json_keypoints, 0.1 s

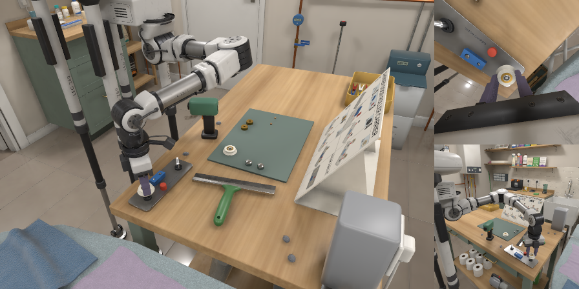R 478 -429 56, 0 0 -100, 78 -63 0, 36. Base. Camera 964 -861 628, -41 70 -58, 88 48 -3
{"arm": {"points": [478.5, -428.8, 175.9, 456.8, -411.7, 55.9, 500.1, -446.6, 56.0]}, "base": [0.0, 0.0, 0.000]}

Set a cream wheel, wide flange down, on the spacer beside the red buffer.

{"arm": {"points": [478.5, -428.8, 169.9, 470.5, -422.8, 49.9, 486.3, -435.5, 49.9]}, "base": [0.1, -0.1, 0.000]}
